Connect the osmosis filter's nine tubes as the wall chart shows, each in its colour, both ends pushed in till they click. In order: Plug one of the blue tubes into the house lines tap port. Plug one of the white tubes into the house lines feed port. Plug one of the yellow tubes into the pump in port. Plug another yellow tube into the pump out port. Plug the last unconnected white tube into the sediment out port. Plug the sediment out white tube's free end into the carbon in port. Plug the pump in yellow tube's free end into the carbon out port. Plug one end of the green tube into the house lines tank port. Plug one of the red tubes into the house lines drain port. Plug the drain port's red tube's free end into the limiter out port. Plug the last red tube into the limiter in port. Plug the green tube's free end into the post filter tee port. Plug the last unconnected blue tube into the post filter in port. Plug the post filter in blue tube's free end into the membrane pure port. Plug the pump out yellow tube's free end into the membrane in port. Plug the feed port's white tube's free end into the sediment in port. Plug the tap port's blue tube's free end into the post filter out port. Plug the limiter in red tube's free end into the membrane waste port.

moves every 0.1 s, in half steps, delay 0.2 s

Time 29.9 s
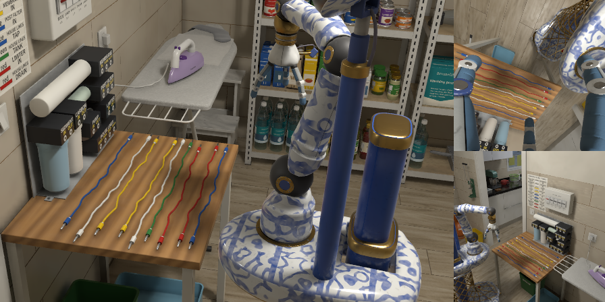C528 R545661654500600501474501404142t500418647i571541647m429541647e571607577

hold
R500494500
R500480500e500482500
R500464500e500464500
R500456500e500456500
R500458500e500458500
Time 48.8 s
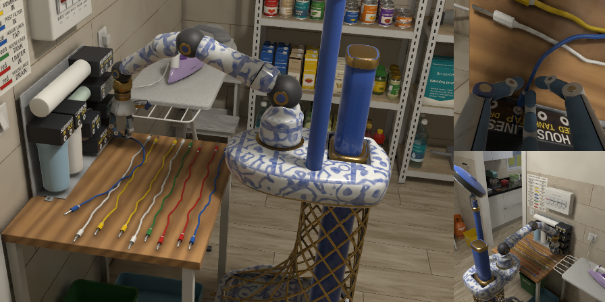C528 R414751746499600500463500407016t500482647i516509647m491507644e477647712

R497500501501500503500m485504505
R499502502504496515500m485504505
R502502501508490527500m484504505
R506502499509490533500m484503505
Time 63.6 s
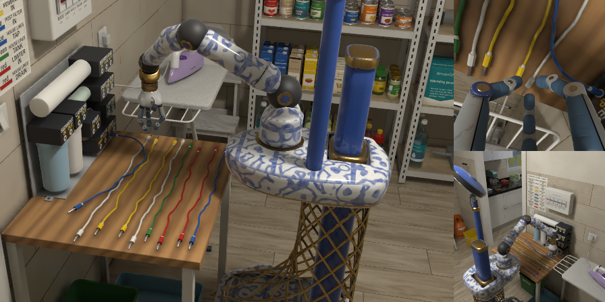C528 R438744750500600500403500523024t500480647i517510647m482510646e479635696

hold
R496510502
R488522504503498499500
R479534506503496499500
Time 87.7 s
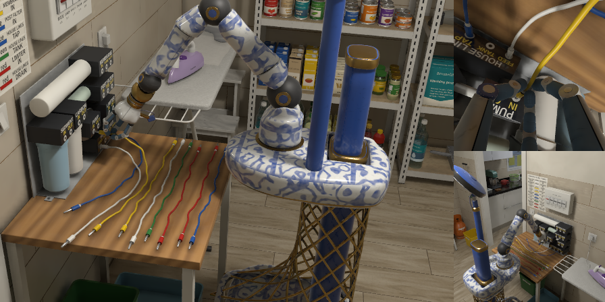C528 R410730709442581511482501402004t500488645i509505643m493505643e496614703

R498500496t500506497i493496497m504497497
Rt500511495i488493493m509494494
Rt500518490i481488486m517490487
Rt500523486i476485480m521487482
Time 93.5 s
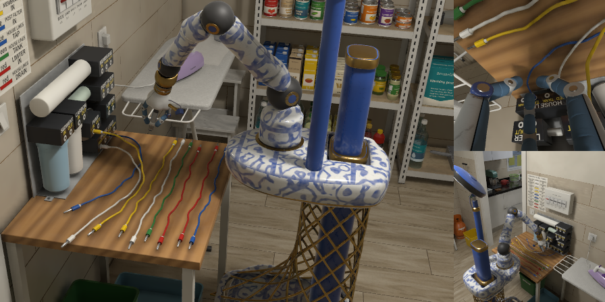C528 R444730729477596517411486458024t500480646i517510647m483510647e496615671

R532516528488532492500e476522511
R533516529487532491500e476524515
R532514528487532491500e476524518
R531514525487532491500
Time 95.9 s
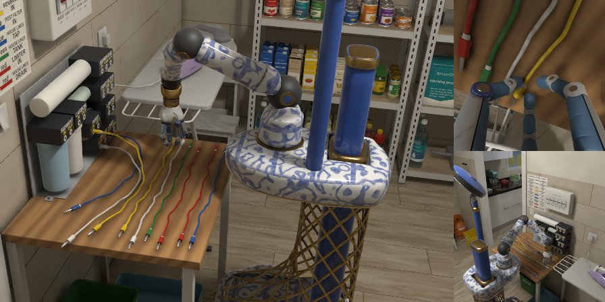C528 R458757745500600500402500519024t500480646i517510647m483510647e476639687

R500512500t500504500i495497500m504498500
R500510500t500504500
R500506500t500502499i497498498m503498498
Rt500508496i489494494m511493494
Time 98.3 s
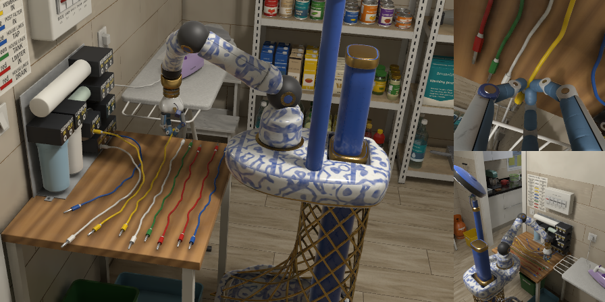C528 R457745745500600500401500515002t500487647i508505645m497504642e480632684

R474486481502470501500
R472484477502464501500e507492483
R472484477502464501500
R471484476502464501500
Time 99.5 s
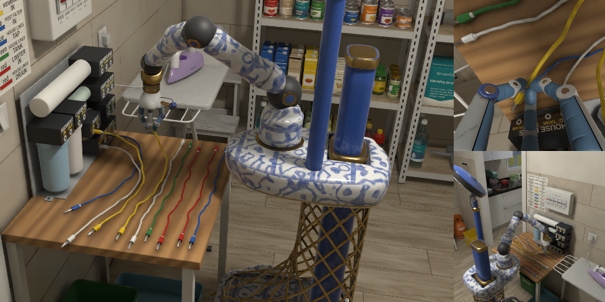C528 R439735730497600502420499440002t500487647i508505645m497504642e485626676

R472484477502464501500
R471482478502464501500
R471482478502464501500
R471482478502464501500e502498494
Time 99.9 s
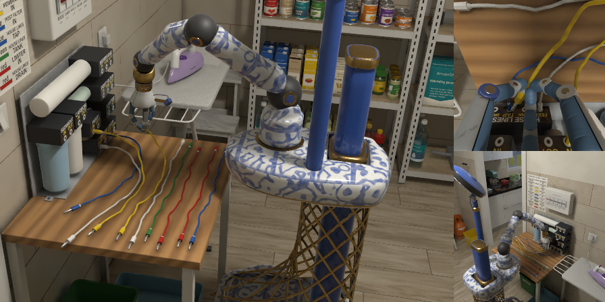C528 R432731725495600502440499420002t500487647i508505645m497504642e486625676

R471484476502464501500e500500493
R471486478502466501500e501500498
R469488482501470503500e499504502
R467494485501476503500
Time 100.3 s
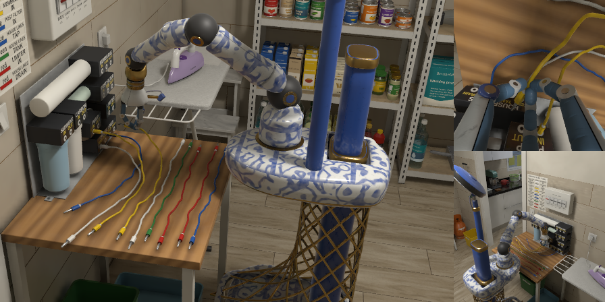C528 R425728720494600502464500407002t500487647i508505645m497504642e486624675

R467502492500484500500
R468508501500490500500
R476508503
R486506503
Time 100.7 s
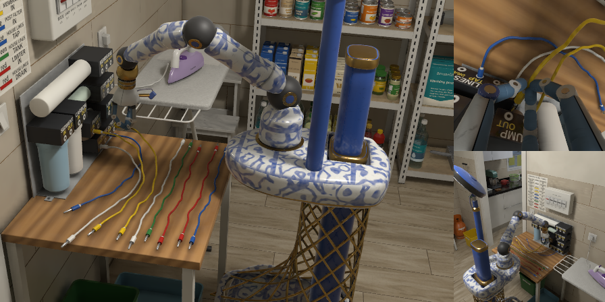C528 R418728718493600501477500403002t500487647i508505645m497504642e483628676

R494502501
hold
hold
hold
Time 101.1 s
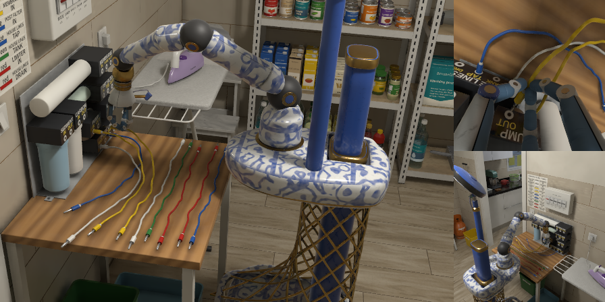C528 R416729718493600501478499403002t500487647i508505645m497504642e482629677

R496500499t500511494i488493493m506494496
R492502502t500512494
R486502503500498500500i488493492
R483500503m506494496
R483500503
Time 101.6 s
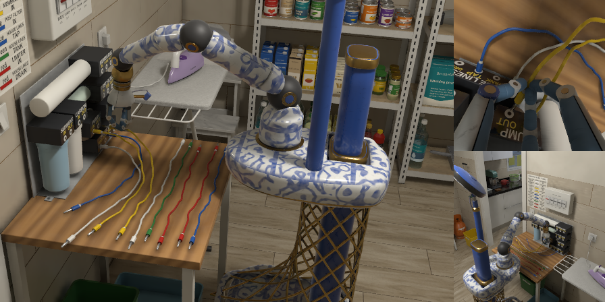C528 R415729718493600501478500402002t500487647i508505645m497504642e481631678

R483500503
R482500502
R482498502
R484500502502500501500
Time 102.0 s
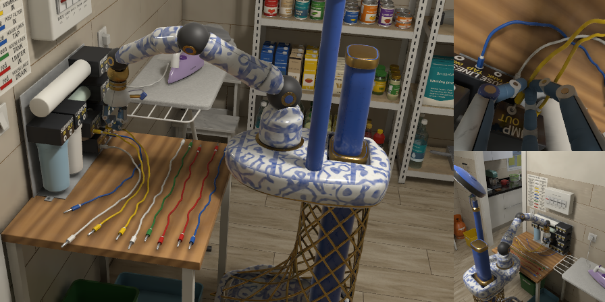C528 R411729719493600501478499402002t500487647i508505645m497504642e479634679

R488500504
R489498502t500508495i492495495m502497498
Rt500501498i501500499m494501502
Rt500496500i507504501m488504504
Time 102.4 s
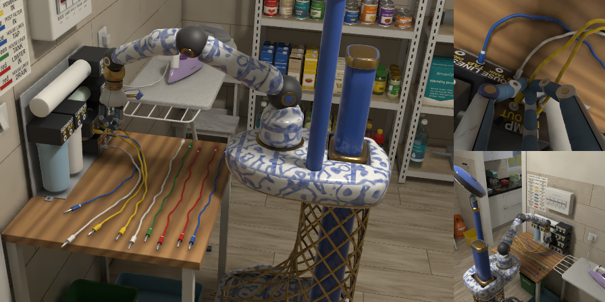C528 R408729719493600502478500402002t500487647i508505645m497504642e478636680

Rt500496500i508504502m487505505
Rt500496501i507504502m489504504
Rt500498500i503502501m490503503
hold
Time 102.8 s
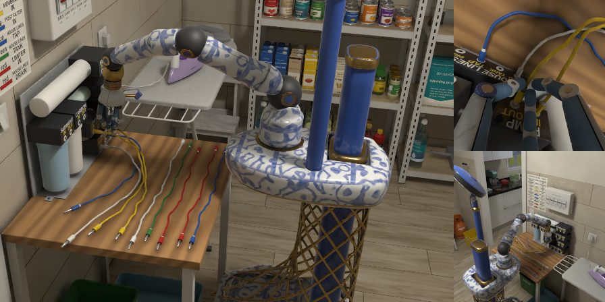C528 R407729719492600502478500402015t500483646i514508646m489508645e478636680

hold
R504500501502498511500
R507502500505498525500
R510500499506498530500m500499500e532450485
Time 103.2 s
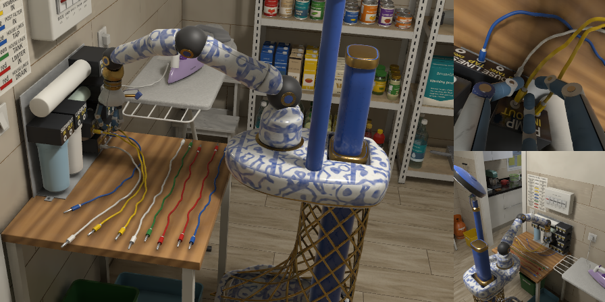C528 R407729719491600502479500402022t500482646i515509647m482510647e479634680

R510502499506498530500m501499500e533452493
R510504499506498530500m503499499e534454510
R512502501506498530500m503499499e534456528
R512502501504496529500
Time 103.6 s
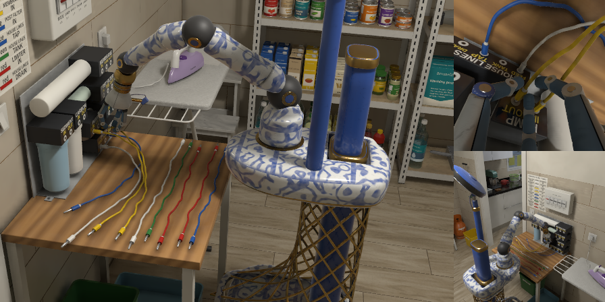C528 R408730719469595506480499402022t500482646i515509647m482510647e487623679

R513508499506496528500t500502500i497498500m503498500e538460595
R513516499506498521500t500502499i496497498m504498498e536476630
R509504501504498515500t500510496i486492493m513493493e541492645
R507498500504498512500t500519490i477487484m523487484e539508634
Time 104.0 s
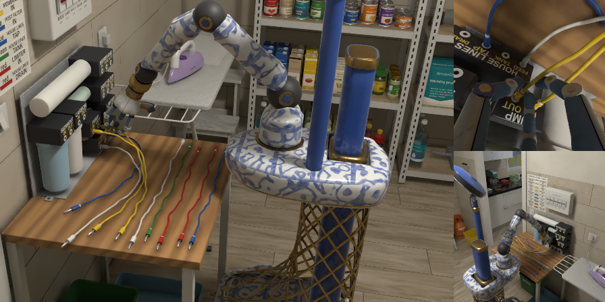C528 R411731719449585509482500402018t500483646i514508647m485509647e494615698

R503494499503498514500t500499501i501500501m499500501e533520613
R496492499501498513500t500505498i494496497m507495496
Rt500513493i485491490m516490489
Rt500517490i482489486m518488486
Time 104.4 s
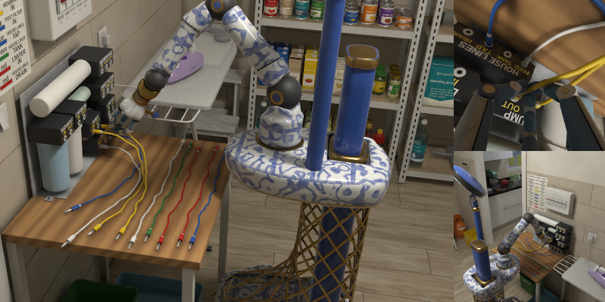C528 R412730719441580512483501402003t500488645i506504643m492506643e501618721

Rt500515491i483490487m517488487
Rt500518489i479488483m520487483
Rm521487483
R494498501t500518489
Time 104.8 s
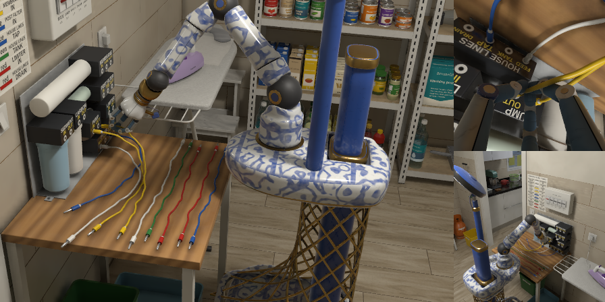C528 R411730719439579511483501401000t500490643i505502642m495504642e501618722

R486496503
R481496504e489498483
R476496503e487500477
R472496506e485502476
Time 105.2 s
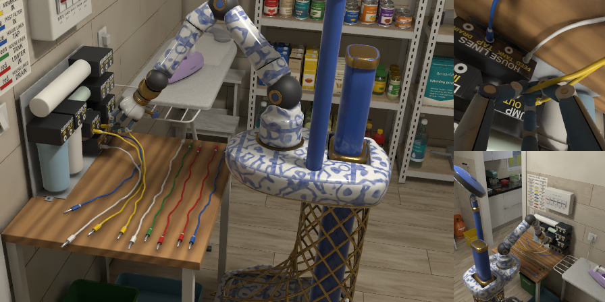C528 R410730719440579511483500401000t500491643i505502642m495504642e500618720

R468498508m521487483e483502475
R468498508e482504476
R473500504e484504477
R481496504501500503500e488502485
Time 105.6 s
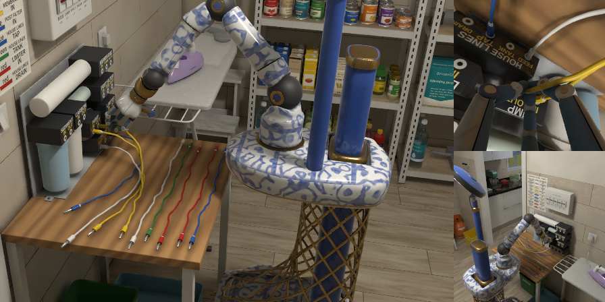C528 R406729720440579511483500401000t500492643i505501641m495504642e498618715

Re493504493
hold
hold
hold
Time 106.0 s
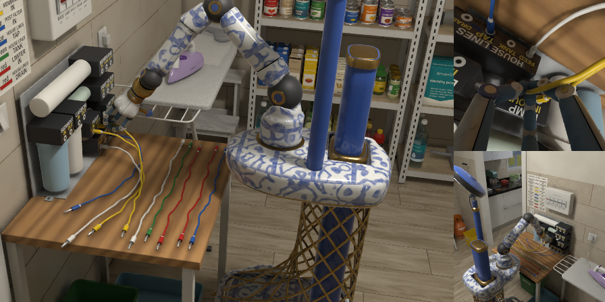C528 R406729720439579511483500401000t500492643i506501642m496504642e497618714

R488500504
R493500503t500516490m519488484
R499500502t500510494i485494490m512491491
R503500502500500500500t500498500i499502500m498499500
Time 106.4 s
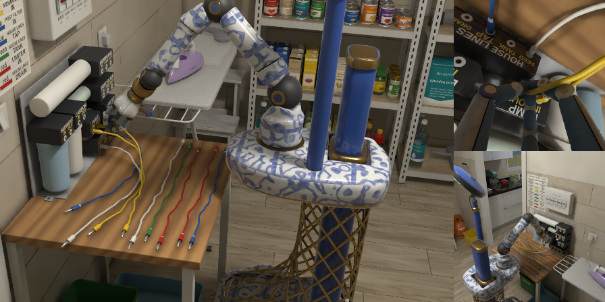C528 R406729720439579511483500401000t500492643i506501642m496504641e498618714

R502500501t500489504i510508505m488506505
Rt500488504i512510505m486507505e498496489
R498496503t500489503i510508504m485506505
R501494498t500495501i505504501m493503502
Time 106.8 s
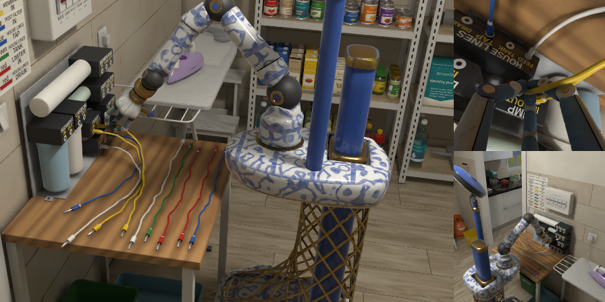C528 R407729720439579511483500401008t500485645i510505644m491506644e498617714

R514486497t500499500i502501500m498501500
R527474496t500502500m501500500
R539462492
R545458487
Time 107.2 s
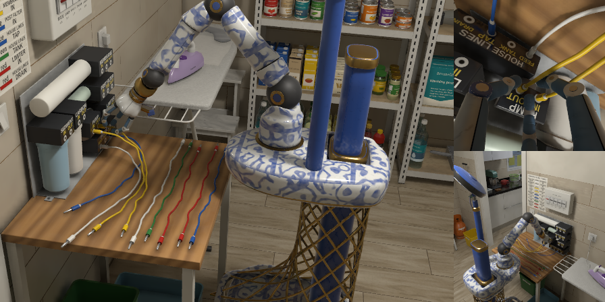C528 R409727720439579511483500401026t500478647i518510647m482510647e501614713

R544466469501498496500
R537480452501494491500
R528496432501492488500
R524510420500490486500i499500500
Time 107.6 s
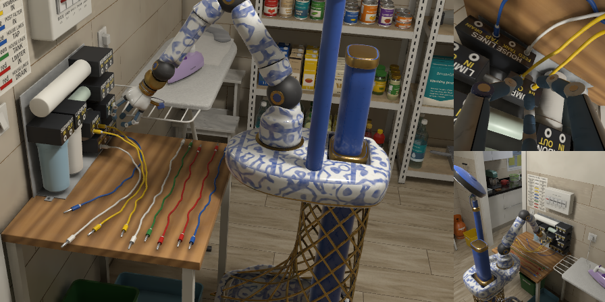C528 R418719715440580510484501401025t500480647i518510647m482510647e509605704

R523514412501488484500e490496381
R521514411501490484500e496504382
R521514413501490484500e501510393
R520516415501488484500
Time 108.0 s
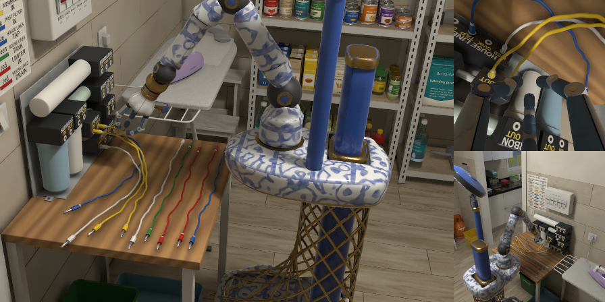C528 R424721696448586506493503400024t500480647i517510647m482510647e508604681

R520516412501488484500
R520516412503490485500
R521514411503488485500
R521514411501488484500
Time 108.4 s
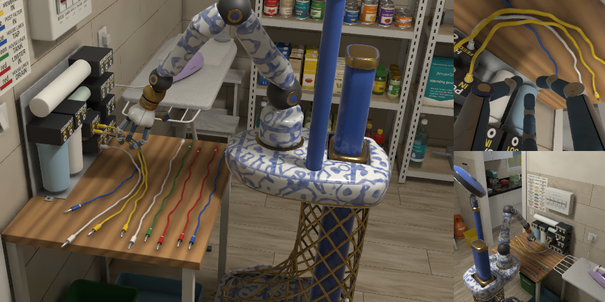C528 R429724677459591503502504400024t500480647i517510647m482510647e510607662

R521516413501488484500e512524436
R520514412501488484500
R519514410501488484500
R520514412501490484500
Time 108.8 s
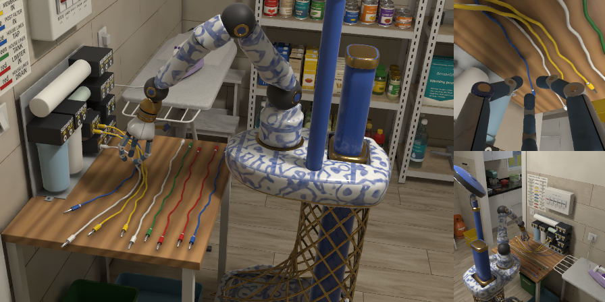C528 R434728657470595501512505401024t500480647i517510647m482510647e513612648

R520514412500490486500
R521514413500488486500
R520514412501488484500e505532460
R520514412501488484500e502536461
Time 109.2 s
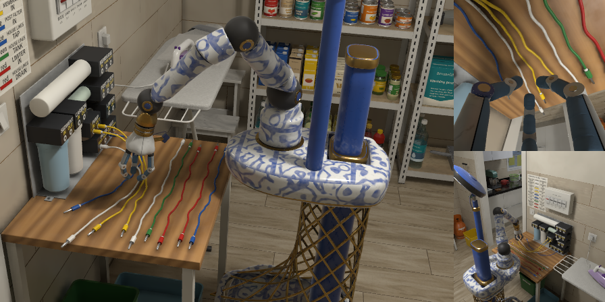C528 R439731637481598500520504402024t500480647i517510647m482510647e514618639

R520516412500488486500e498534467
R518516416500488486500e496534471
R515520426499490487500e492536473
R513524441499492490500
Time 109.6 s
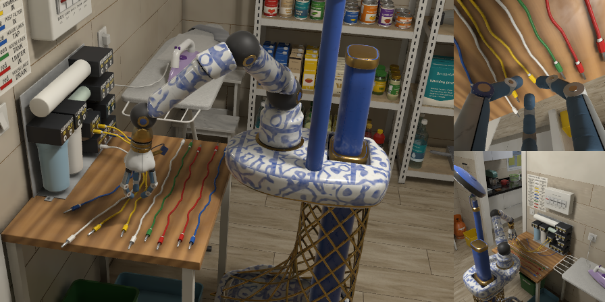C528 R444735617493600501530503405024t500480647i517510647m482510647e514626630

R509520465
R503516485498498499500
R501510496
hold
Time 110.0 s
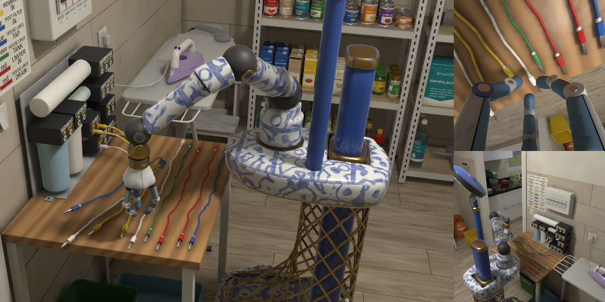C528 R447740606499600501534501406024t500480647i517510647m482510647e512632627

hold
hold
hold
R496512499
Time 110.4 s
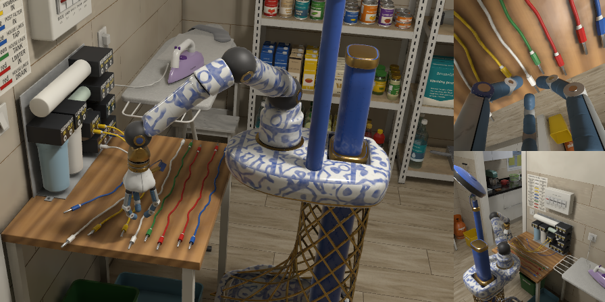C528 R447741606499600500535500406024t500480647i517510647m482510647e512632627

R491526499
R484540499
R481548497
R484546499498500499500
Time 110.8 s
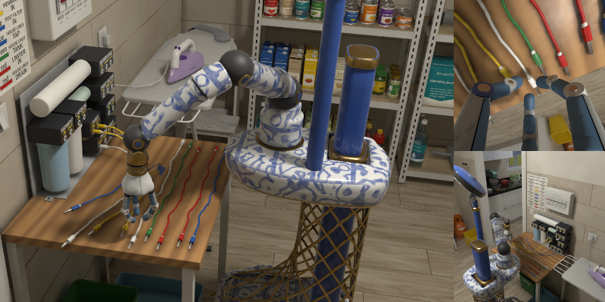C528 R445746606500600500535500406024t500480647i517510647m482510647e509636626

R488538499
R494530498500500500500
R500526500
R500518500
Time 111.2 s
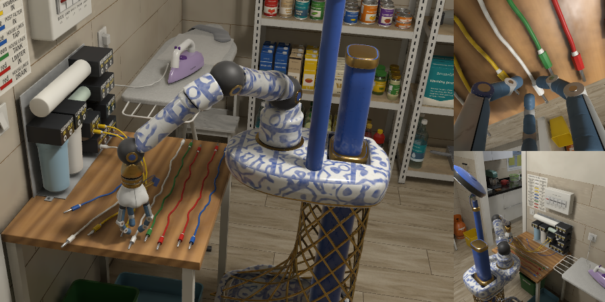C528 R442755605501600500535500406024t500480647i517510647m482510647e505643625

R500514500t500503500i498498500m503498500
R500512500t500505500i496497500m505497500
R500510500e502510494
R500506500t500505498i494496497m507496497
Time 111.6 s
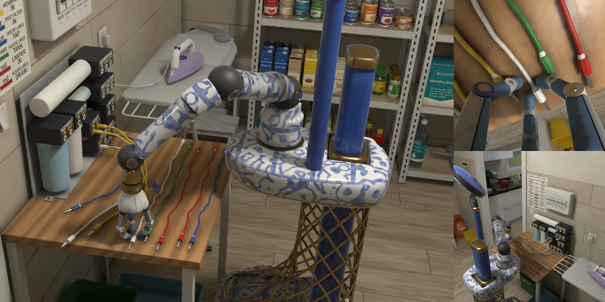C528 R442759605501600500535500406020t500483647i516509647m484509647e504645625

Rt500512494i486492492m514492492
Rt500514492i482490489m518490489
Rt500514493i482490489m517491490
R502500501t500510495i485490491m512495493
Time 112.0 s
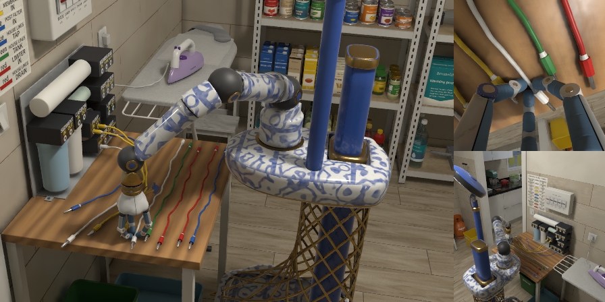C528 R442760605500600500534500406005t500489644i511507645m492503643e504646624

Rt500507497i488493494m509498496
Rt500504498i491494496m506500498
R500498500
R500486500t500506497i489493494m508499496
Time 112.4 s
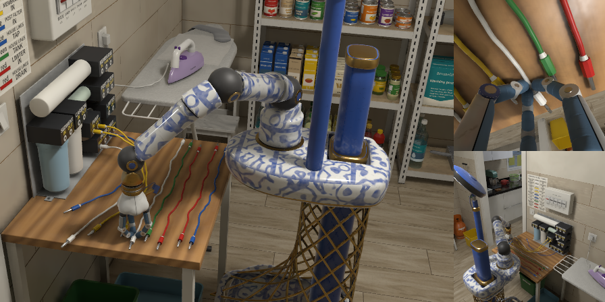C528 R442760605500600500535500406004t500491644i510507645m492501643e504646624

R500472500t500505498i490494495m507499497
R500456500
R500446500t500505498
R501452503i490493494
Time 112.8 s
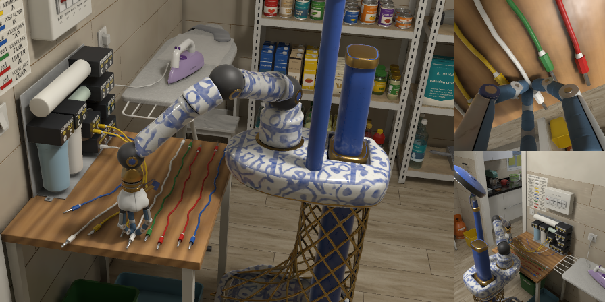C528 R442754605500600500535500406003t500491645i511507646m493501643e505642625

R501466503t500506497
R500482500
hold
hold
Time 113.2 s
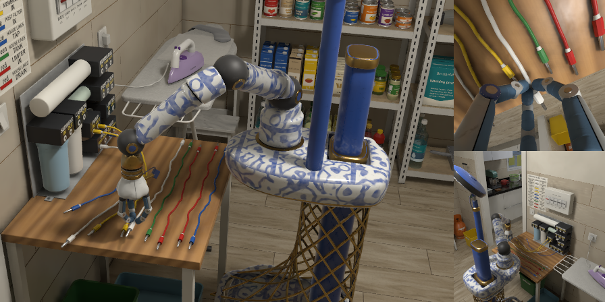C528 R442746605500600500535500406003t500491645i511507646m493501643e507638627

hold
hold
hold
hold
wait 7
